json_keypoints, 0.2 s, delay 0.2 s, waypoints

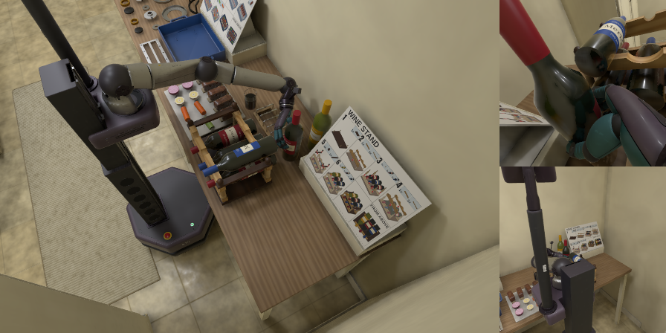R 611 -322 117, 16 -84 -52, -98 -18 0, 64, tips 15 8 125, 21 85 125, 3 89 125, -13 90 122, -28 86 110. Base. Camera 133 -928 1255, 20 44 -87, 90 -44 -2
{"arm": {"points": [592.1, -220.7, 179.1, 652.1, -313.8, 116.8, 569.8, -329.2, 116.7], "thumb": [15.4, 8.4, 124.6], "index": [20.8, 85.4, 125.1], "middle": [3.4, 88.8, 124.9], "ring": [-12.8, 89.6, 121.8], "little": [-27.6, 86.5, 109.9]}, "base": [0.0, 0.0, 0.000]}

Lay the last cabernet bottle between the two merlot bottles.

{"arm": {"points": [594.0, -218.1, 223.5, 645.4, -312.8, 160.6, 577.7, -324.8, 160.8], "thumb": [18.2, 51.8, 113.5], "index": [20.1, 60.8, 121.3], "middle": [3.8, 75.1, 123.1], "ring": [-12.4, 84.1, 121.9], "little": [-27.5, 86.0, 110.1]}, "base": [-0.1, -0.5, 0.000]}
